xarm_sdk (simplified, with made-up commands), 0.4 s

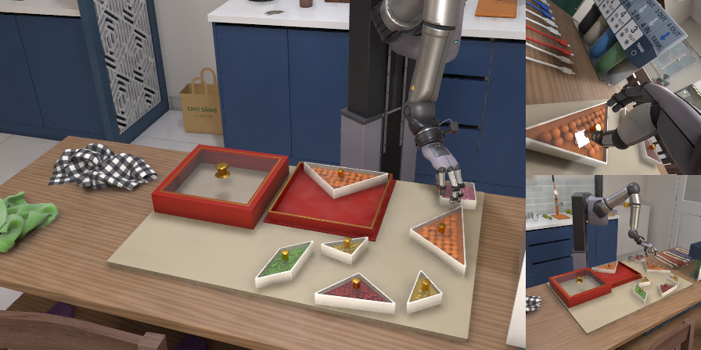R 431 -349 115, 25 -9 -97, 89 -37 26, 42, tips 13 12 105, 20 66 105, 5 67 106, -9 34 55. Base. Camera 1122 -1307 852, -71 48 -51, 59 81 -6
arm.set_servo_cartesian([431.2, -349.4, 115.1, 164.8, -0.6, 67.7])
arm.set_gripper_position(446)
arm.move_thumb(12.6, 12.0, 104.6)
arm.move_index(19.7, 66.5, 105.3)
arm.move_middle(5.2, 67.2, 105.6)
arm.move_ring(-8.5, 33.6, 55.2)
base.move(0.0, 0.0, 0.0)

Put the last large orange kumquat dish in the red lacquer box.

arm.set_servo_cartesian([449.1, -385.0, 89.5, 161.6, -0.6, 82.8])
arm.set_gripper_position(450)
arm.move_thumb(12.6, 11.5, 104.6)
arm.move_index(19.6, 66.9, 105.5)
arm.move_middle(5.2, 67.5, 105.6)
arm.move_ring(-8.6, 33.9, 54.4)
base.move(-0.1, -0.1, 0.0)
